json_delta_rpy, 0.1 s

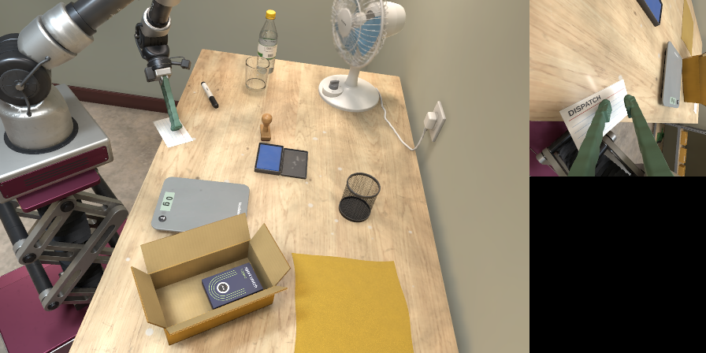R 366 -73 28, -15 -69 -71, -17 -69 71, 23. Camera -91 -944 814, 49 51 -71, 78 -62 9

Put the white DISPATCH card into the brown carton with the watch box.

{"arm": {"grip": 0.25}}
